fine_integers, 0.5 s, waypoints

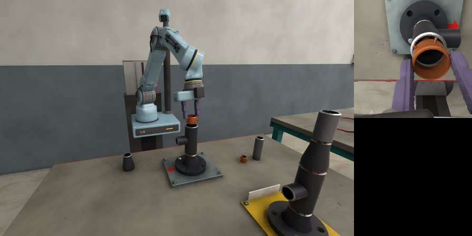R 645 119 231, 22 4 -98, 18 -98 0, 39. Base. Camera 1163 -113 406, -91 28 -32, 29 96 0
64467,11913,23131,-30928,-2799,-3443,3880,0,0,0

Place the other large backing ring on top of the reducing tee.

64483,11912,22015,-30931,-2801,-3445,2937,-2,-7,-3
